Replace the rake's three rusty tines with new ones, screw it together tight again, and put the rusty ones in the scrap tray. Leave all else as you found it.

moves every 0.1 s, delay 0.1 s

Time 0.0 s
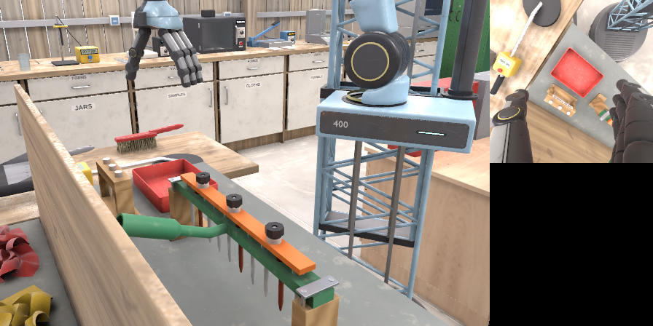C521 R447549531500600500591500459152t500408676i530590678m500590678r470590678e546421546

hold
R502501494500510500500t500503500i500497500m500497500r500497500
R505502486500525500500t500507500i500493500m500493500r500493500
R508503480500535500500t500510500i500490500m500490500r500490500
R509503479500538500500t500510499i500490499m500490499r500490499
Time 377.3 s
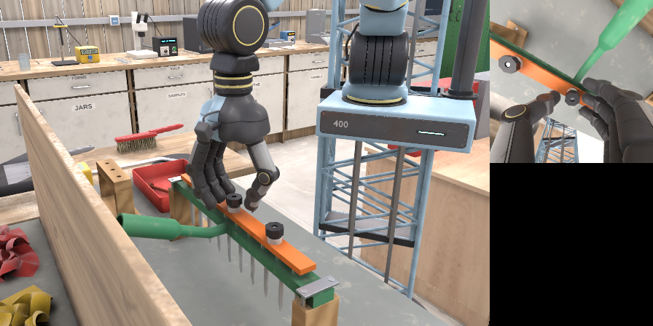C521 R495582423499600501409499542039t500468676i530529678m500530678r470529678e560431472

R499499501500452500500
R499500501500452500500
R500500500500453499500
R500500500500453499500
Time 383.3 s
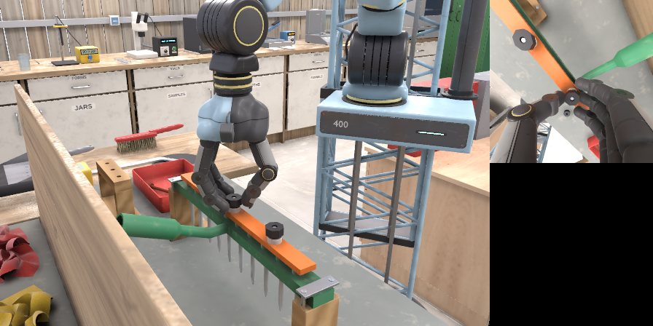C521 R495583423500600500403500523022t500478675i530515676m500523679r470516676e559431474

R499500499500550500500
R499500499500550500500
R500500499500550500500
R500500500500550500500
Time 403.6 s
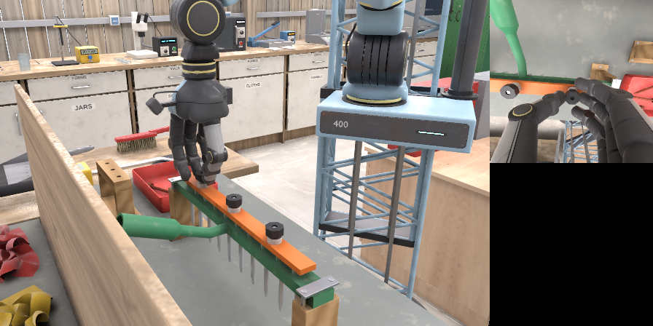C521 R479581448500600500454500589021t500478676i530514676m500523679r470511676e556429478

R501501500500550500500
R501500500500551500500
R501501500500551500500
R502501500500550500500
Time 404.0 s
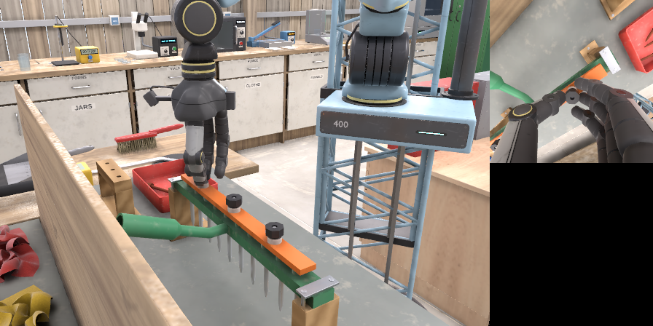C521 R479581449500600500526500597021t500478676i530514676m500523679r470511676e561432471

R502500500500548499500
R502500500500532499500
R502501499500513500500
hold
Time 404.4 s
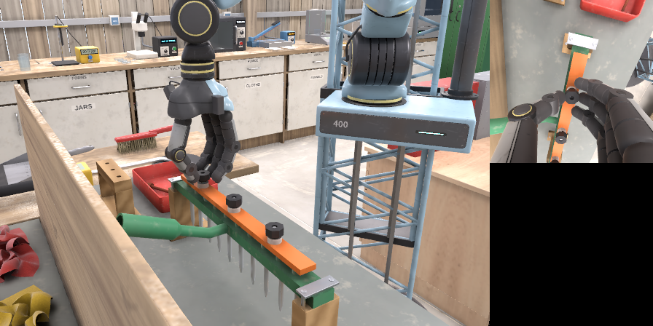C521 R479581449500600500578500562021t500477676i530514676m500522679r470511676e566436463

hold
R500500500500500500500
hold
hold
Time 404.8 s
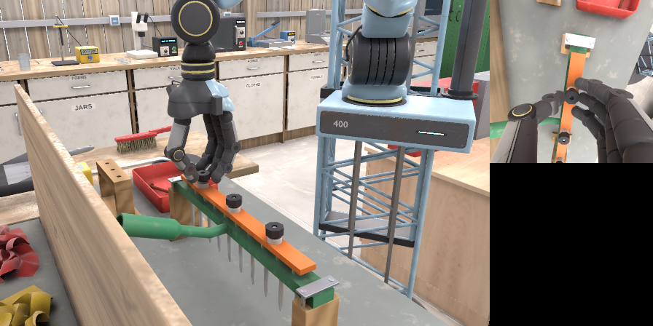C521 R479581449500600500580500560021t500477676i530514676m500522679r470511676e566436463

hold
R500500500500500500500
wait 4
R501500500500498500500t500505498m500493498
R502500499500496500500t500499500m500499500
R502501499500496500500i500501500m500501500r500501500
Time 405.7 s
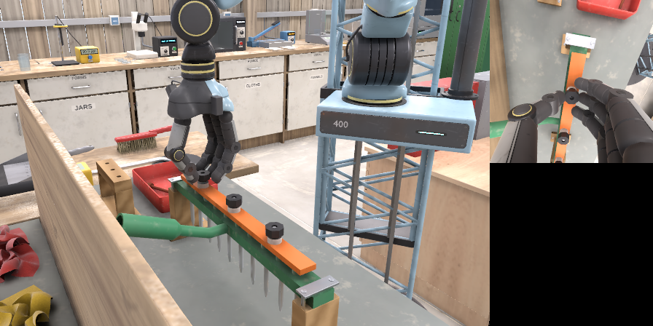C521 R479581449500600501579500562022t500477676i530514676m500522679r470511676e566436463

R502501499500494500500
R501500500500486500500t500499500i500502500m500501500r500502500
R500500501500476500500i500502500m500501500r500502500
R500500501500464500500t500496499i500506500m500505499r500506500
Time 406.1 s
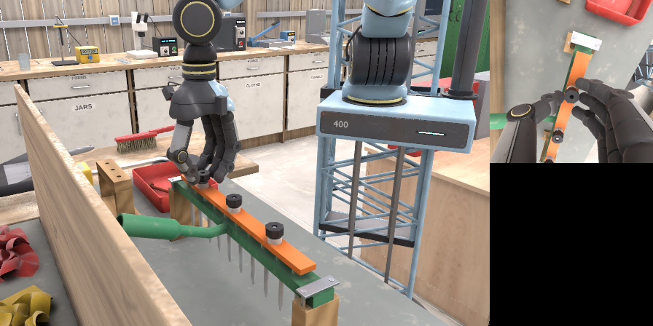C521 R479581448500600501568500573026t500475677i530515676m500524679r470513676e565435464

R500500500500454500500t500492499i500511501m500507499r500513501
R500499500500450500500t500492499i500512501r500514501
R500500500500450500500t500496500m500503500r500511502
R500500500500450500500i500505501m500500501
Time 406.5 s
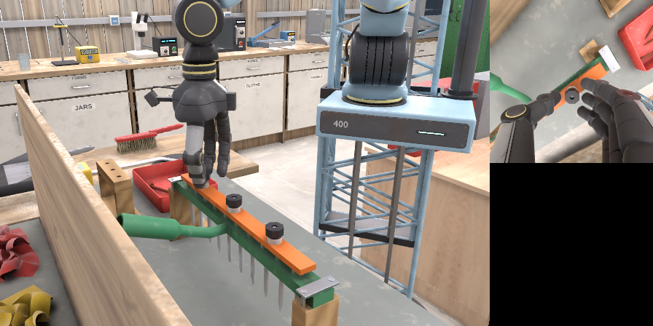C521 R479581448500600501509499600039t500468676i530526677m500530678r470525677e560432472

R500500500500450500500t500501500m500499500
R500499501500450500500
R500500501500451500500
R500500500500452500500
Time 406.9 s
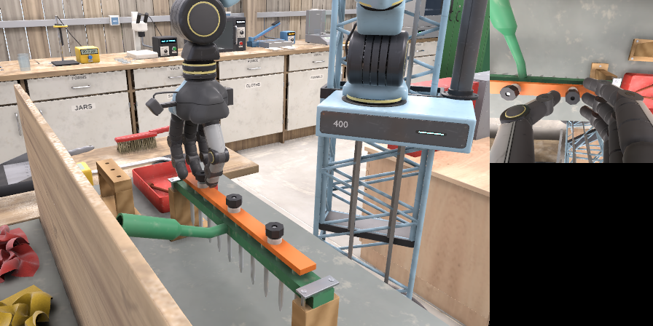C521 R479581449499600501440499580038t500468676i530529678m500529678r470529678e555429479

R500500500500452500500
R500500500500452500500
R500500500500452500500
R500500500500452499500
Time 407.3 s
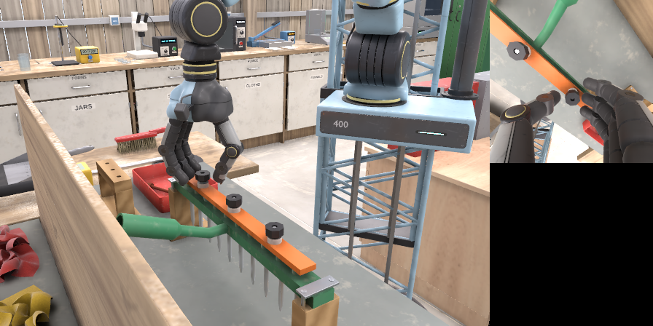C521 R479581448499600500403499523038t500468676i530529678m500529678r470529678e551428485

R500500501500452499500
R500500501500453500500
R500500500500453500500
R500500500500452500500
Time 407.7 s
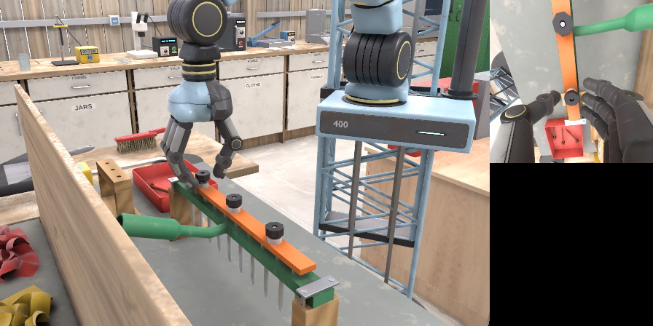C521 R479581449500600500411500455038t500468676i530529678m500529678r470529678e547427490

R499500500500452500500
R500500501500452500500
R500500500500452500500
R500500500500452500500
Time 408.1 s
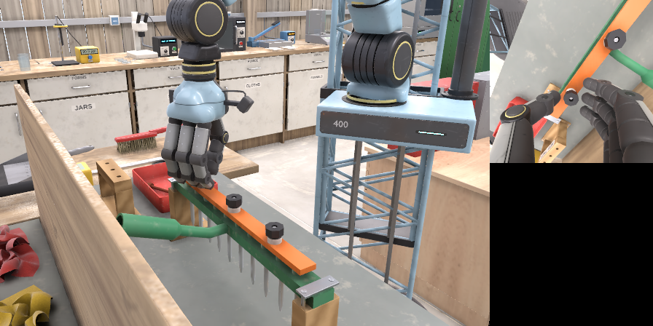C521 R479581449500600500461500408038t500468676i530529678m500529678r470529678e543427494

R500500500500452500500
R500500500500452500500
R500500500500452500500
R500500500500452500500
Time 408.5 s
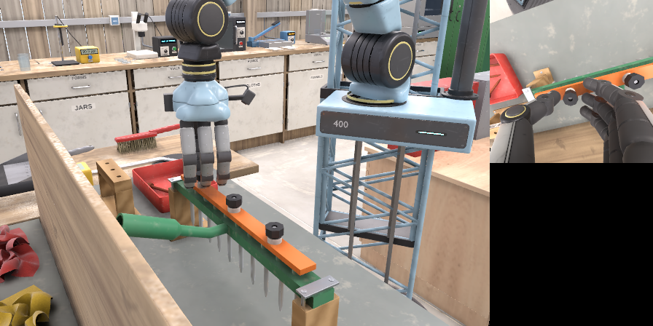C521 R479581448500600500530500405038t500468676i530529678m500529678r470529678e540427499

R500500501500452500500
R500500500500452500500
R500501500500453500500
R500501500501453500500
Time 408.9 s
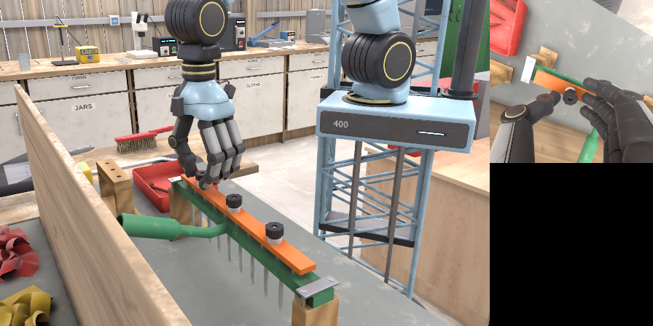C521 R479581448500600500585500447038t500468676i530529678m500529678r470529678e536427503

R500500500501452500500
R500500500500452500500
R500500500500452500500
R500500500500452500500
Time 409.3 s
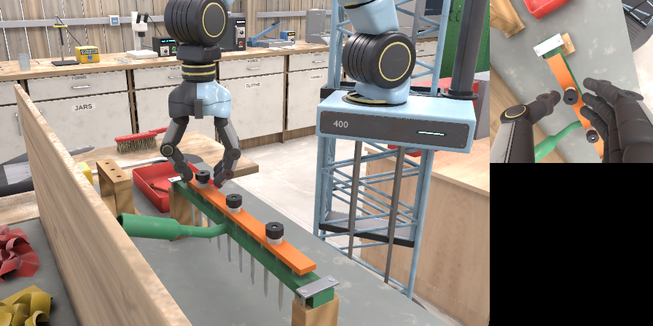C521 R479582449500600500599500514038t500468676i530529678m500529678r470529678e532428508

R500500500500453500500
R500500500500468500500
R500500500500487500500
hold
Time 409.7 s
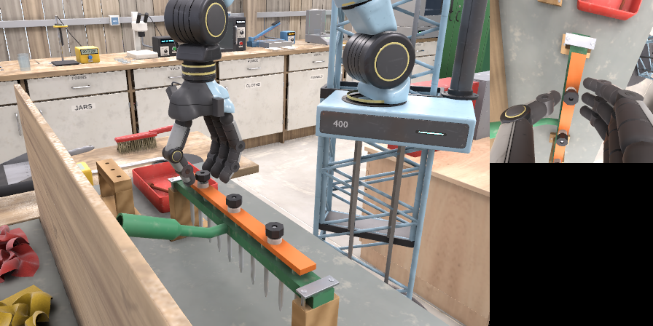C521 R479582449500600501577500563038t500468676i530529678m500529678r470529678e528429512

R500500500500500500500
hold
Ri500499500m500499500r500499500
R500500500500502500500t500504500i500496500m500495500r500495500
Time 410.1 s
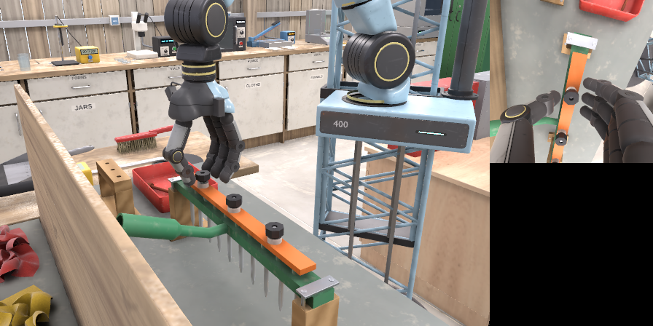C521 R479582448500600501577500564038t500468676i530529678m500529678r470529678e528429512

R500500500500503500500t500508500i500492500m500492500r500492500
R500500500500503500500t500511500i500490500m500490500r500490500
R500500500500503500500t500510500i500495500m500495500r500495500
R500499500500504500500t500501500i500495500m500500499r500495500
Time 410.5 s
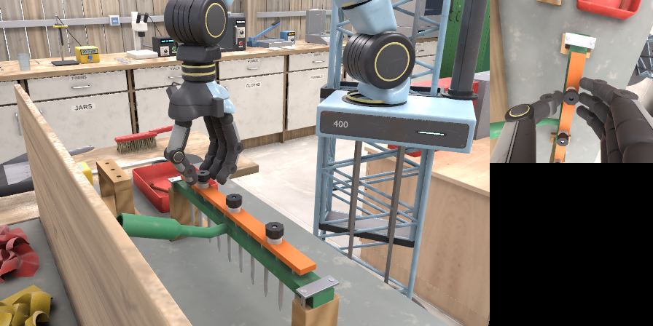C521 R479582448500600501579500561024t500475676i530521678m500522679r470520678e528429512

R501500500500505500500t500502499i500499500m500497499r500499500
R501500500500512500500t500506497i500498499m500494498r500497499
R500500500499522500500t500511496i500497498m500492498r500496498
R500500501499533500500t500512496i500496499r500496498
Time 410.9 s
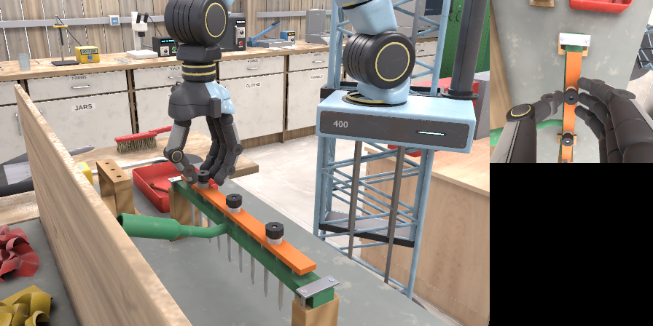C521 R479582448500600500587500550023t500476676i530518677m500522678r470517678e529429511

R501500501500542500500i500497499m500492498r500497499
R501500500500547500500
R501499500500548500500
R502499501500548500500
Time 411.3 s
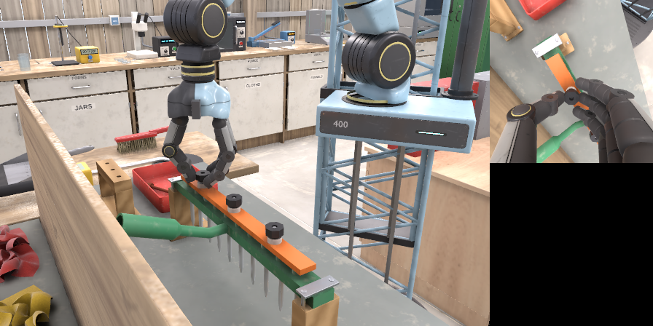C521 R479582448500600500600500491022t500477676i530515676m500522678r470514676e532428507

R502500500500548500500
R502500500500548500500
R502500500500548500500
R502500500500549499500
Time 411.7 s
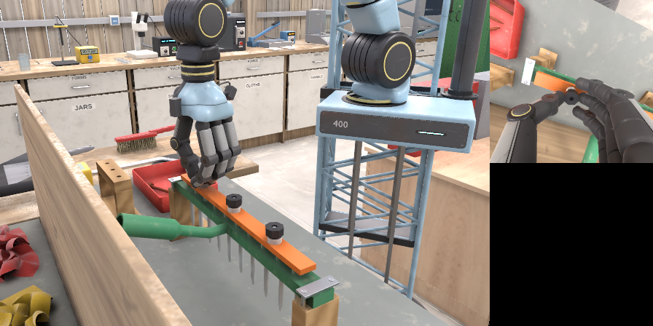C521 R479582449500600500571500429022t500477676i530515676m500522678r470514676e536427503

R502500500500548499500
R502500499500548500500
R503500499500548500500
R503500499500548500500
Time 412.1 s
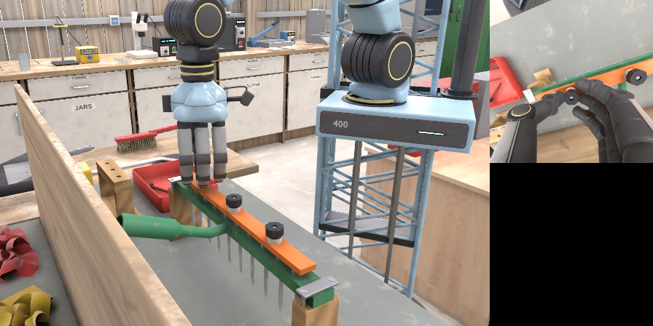C521 R479582449500600500508500400022t500477676i530515676m500522678r470514676e539427499

R502500498500548500500
R502500498500548500500
R502500498500548500500
R502500498500548500500
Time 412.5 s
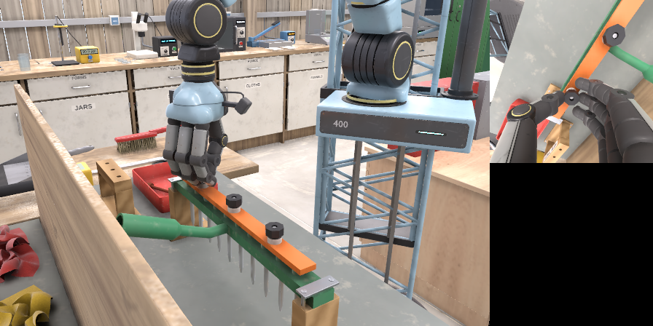C521 R479582449500600500442500419022t500477676i530515676m500522678r470514676e543427494

R502500498500548500500m500491497
R501500498500548500500
R501500498500548500500t500511496i500499500m500490497r500499500
R501500497500548500500
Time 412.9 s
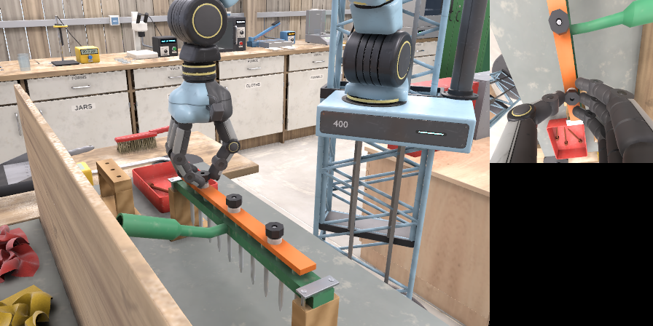C521 R479582449500600500403500475022t500478676i530515676m500523679r470514676e547427490

R501500497500548500500
R500499498499548500500
R500499498499548500500
R500500498500548500500m500488497
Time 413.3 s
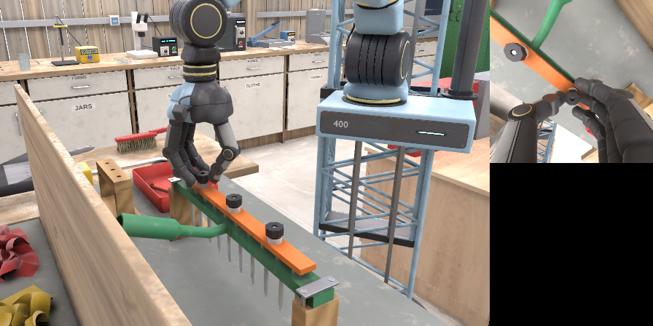C521 R479582449499600500410500543022t500478675i530514676m500524679r470513676e551428485

R500500498500549499500
R499500499500550500500
R499500500500550500500
R500500500500550500500
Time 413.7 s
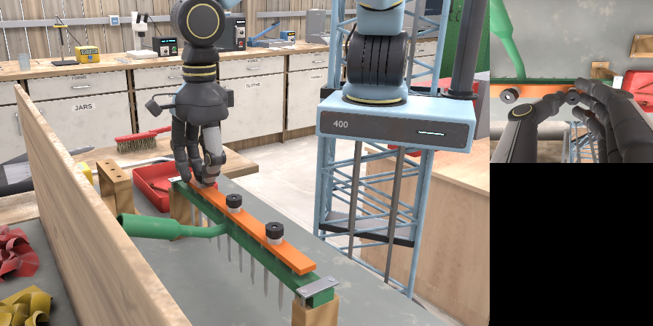C521 R479582448500600500460499592022t500479675i530514676m500524679r470513676e555430478

R500500500500550500500
R500500500500550500500
R500500500500550500500
R501500501499551500500
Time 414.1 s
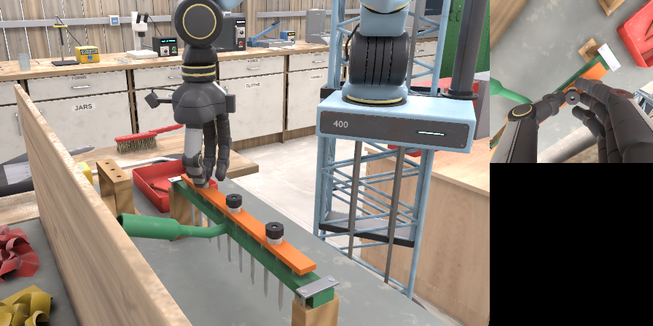C521 R479582448500600501532499595022t500479675i530514676m500524679r470513676e560432471

R501500501499550500500
R501500501500535500500
R501500500500515500500
hold
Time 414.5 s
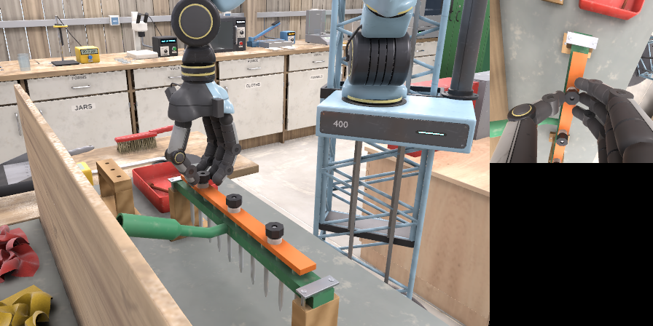C521 R479582448500600500579500561022t500478676i530514676m500523679r470513676e565436463

hold
R502500500500498500500t500509497m500490497
R502500500500496500500t500504499m500496499
R502500500500495500500t500499500m500501500
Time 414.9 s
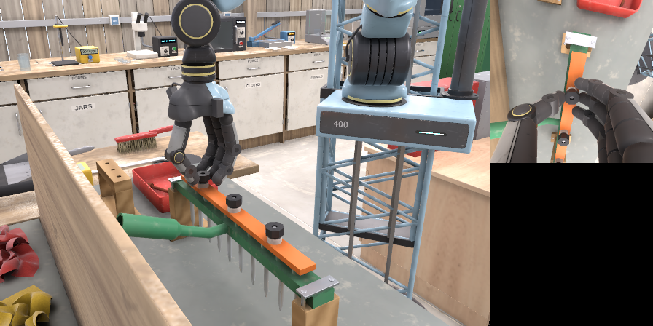C521 R479582448500600500579500561022t500477676i530514676m500523679r470513676e565436463

R501500500500494500500i500501500r500501500
R501500500500486500500i500502500m500501500r500502500
R501500500500475500500t500500499m500501500
R501500501500463500500t500498500i500503500m500503500r500503500
